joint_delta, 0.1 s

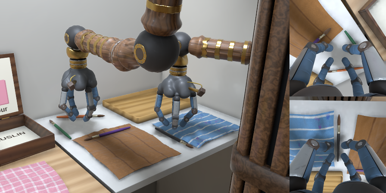R joints -13 -17 -14 108 -4 -92 -19, 360 -66 68, 0 0 -100, 70 71 0, 35, tips 0 -28 179, 27 0 179, 0 27 179, -27 0 179. L joints -35 10 35 84 -5 -92 -86, 600 182 77, 0 -1 -100, -5 100 -1, 44, tips 0 32 179, 32 -1 179, 0 -32 179, -32 0 178. Torso joints 622. Camera -353 691 516, 72 -62 -32, -64 -77 3

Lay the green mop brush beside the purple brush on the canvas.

R500500501501501500499501t500500500i500500500m500500500r500500500 L522535524460469517624501t500500500i500500500m500500500r500500500
